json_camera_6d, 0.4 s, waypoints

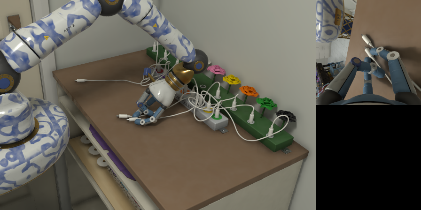R -67 37 1246, -72 66 21, 64 52 56, 24, tips 0 29 102, 15 6 146, -15 6 146. Base. Camera 1585, 4 -83 -55
{"arm": {"position": [-0.067, 0.037, 1.246], "rotation": [-0.258, -0.539, 0.801, 0.645, 0.522, 0.559], "gripper": 0.024, "thumb": [0.000, 0.029, 0.102], "index": [0.015, 0.006, 0.146], "middle": [-0.015, 0.006, 0.146]}, "base": [0.000, 0.000, 0.000]}

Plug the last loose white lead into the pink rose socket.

{"arm": {"position": [-0.069, 0.039, 1.247], "rotation": [-0.253, -0.542, 0.802, 0.649, 0.519, 0.556], "gripper": 0.030, "thumb": [0.000, 0.028, 0.102], "index": [0.010, 0.013, 0.147], "middle": [-0.011, 0.013, 0.148]}, "base": [0.000, 0.000, 0.000]}
